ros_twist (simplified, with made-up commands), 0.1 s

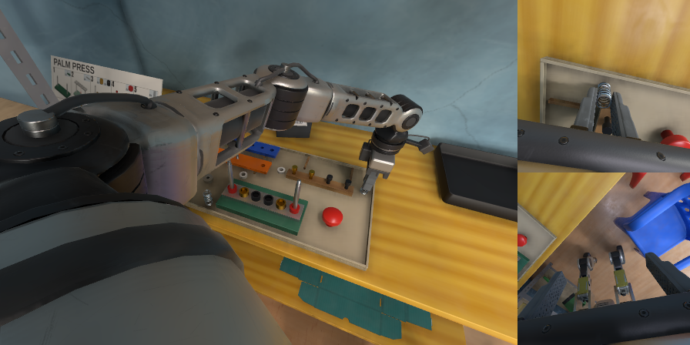R 393 -91 332, 0 0 -100, 0 -100 0, 110. L 585 237 48, 1 0 -100, -86 -51 0, 20. Base. Head 53 45. Camera 89 65 514, 43 57 -70, 80 -60 0

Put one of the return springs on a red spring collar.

right_twist: {linear: {x: 0.000, y: 0.000, z: 0.000}, angular: {x: 0.00, y: 0.00, z: 0.00}}
right_gripper: {position: 0.110}
left_twist: {linear: {x: 0.000, y: 0.002, z: -0.008}, angular: {x: 0.00, y: 0.00, z: 0.00}}
left_gripper: {position: 0.011}
cmd_vel: {linear: {x: 0.000, y: 0.000}, angular: {z: 0.00}}
head: {pan: 0.00, tilt: 0.00}
